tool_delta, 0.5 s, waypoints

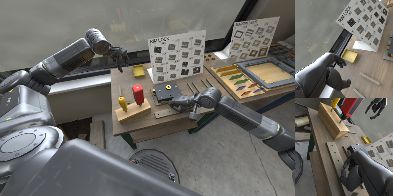R 157 535 288, 0 100 0, -80 0 60, 0, tips 17 36 106, 19 55 107, 7 44 69, -10 40 61, -21 40 56. L -154 384 507, 0 100 0, -35 0 -94, 46, tips 15 -17 124, 23 -77 125, 6 -77 126, -10 -40 66, -22 -39 59. Base. Head 21 51. Camera 557, -2 81 58, 100 2 0

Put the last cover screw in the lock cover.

R500500481500500500501t500503498i500498499m500500498r500501498l500501498 L500500500500500500501t500500500i500500500m500500500r500500500l501500499 B500500500
